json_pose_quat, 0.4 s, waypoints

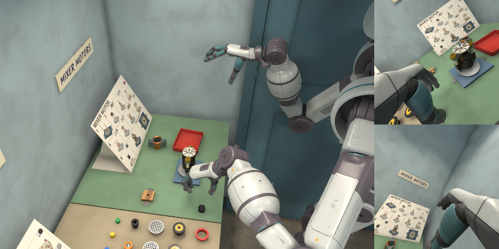R 627 -8 423, 54 21 -81, 82 9 57, 119, tips 21 -14 152, 30 130 154, 6 130 154. L 491 369 93, -1 0 -100, -95 -31 1, 64, tips 21 -16 153, 34 -100 154, 9 -101 154. Base. Camera 86 1158 1156, 40 -66 -63, -85 -52 1
{"right": {"position": [0.627, -0.008, 0.423], "rotation": [0.145, 0.620, 0.722, 0.269], "gripper": 0.119, "thumb": [0.021, -0.014, 0.152], "index": [0.030, 0.130, 0.154], "middle": [0.006, 0.130, 0.154]}, "left": {"position": [0.491, 0.369, 0.093], "rotation": [0.002, 0.808, -0.589, -0.003], "gripper": 0.064, "thumb": [0.021, -0.016, 0.153], "index": [0.034, -0.100, 0.154], "middle": [0.009, -0.101, 0.154]}, "base": [0.000, 0.000, 0.000]}

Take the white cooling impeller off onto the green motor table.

{"right": {"position": [0.628, -0.008, 0.423], "rotation": [0.144, 0.620, 0.722, 0.270], "middle": [0.006, 0.130, 0.155]}, "left": {"position": [0.592, 0.273, 0.177], "rotation": [0.001, 0.736, -0.677, 0.002], "gripper": 0.065, "thumb": [0.021, -0.015, 0.153]}}
